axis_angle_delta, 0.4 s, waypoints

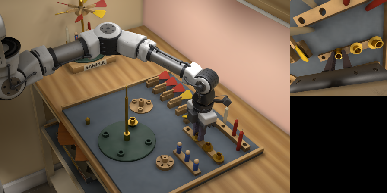R 777 -297 40, 0 0 -100, -9 -100 0, 20. Base. Camera 69 -1061 973, 43 67 -60, 85 -52 2

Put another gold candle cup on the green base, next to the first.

position: 0.0 0.0 0.9; rotation: 0.51 0.82 -0.25 0.1; gripper: 0.0
base: 0.0 0.0 0.0
